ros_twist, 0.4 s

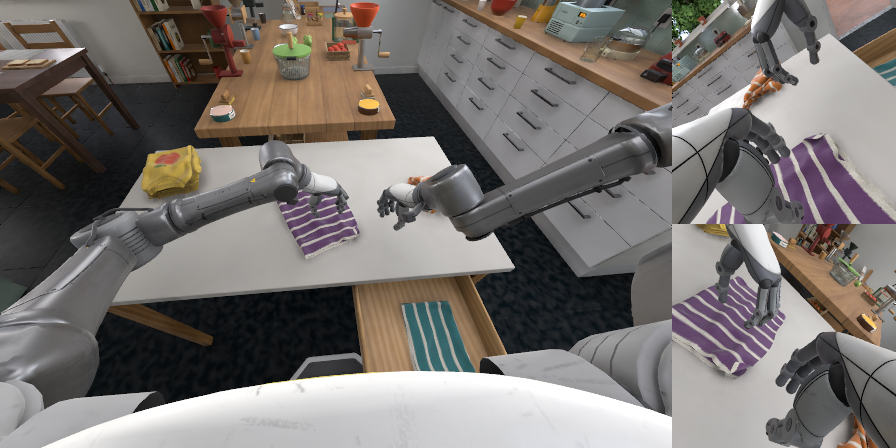R 508 -195 912, -1 1 -100, 93 37 0, 39, tips 14 23 134, 25 78 135, 6 79 135, -11 79 131. L 575 -22 885, 0 -2 -100, -26 97 -1, 55, tips 13 -16 134, 24 -87 135, 6 -89 135, -11 -90 132. Base. Camera 130 -7 1413, 60 -5 -80, -9 -100 0

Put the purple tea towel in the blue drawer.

right_twist: {linear: {x: 0.035, y: 0.029, z: -0.007}, angular: {x: -0.01, y: -0.01, z: 0.02}}
right_gripper: {position: 0.039}
right_thumb: {thumb_x: 0.000, thumb_y: 0.000, thumb_z: 0.000}
right_index: {index_x: 0.000, index_y: 0.000, index_z: 0.000}
right_middle: {middle_x: 0.000, middle_y: 0.000, middle_z: 0.000}
right_ring: {ring_x: 0.000, ring_y: 0.000, ring_z: 0.000}
left_twist: {linear: {x: 0.023, y: 0.057, z: 0.015}, angular: {x: 0.01, y: 0.01, z: 0.59}}
left_gripper: {position: 0.060}
left_thumb: {thumb_x: 0.002, thumb_y: 0.007, thumb_z: 0.000}
left_index: {index_x: 0.000, index_y: -0.003, index_z: 0.000}
left_middle: {middle_x: 0.000, middle_y: 0.000, middle_z: 0.000}
left_ring: {ring_x: 0.000, ring_y: 0.000, ring_z: 0.000}
cmd_vel: {linear: {x: 0.000, y: 0.000}, angular: {z: 0.000}}
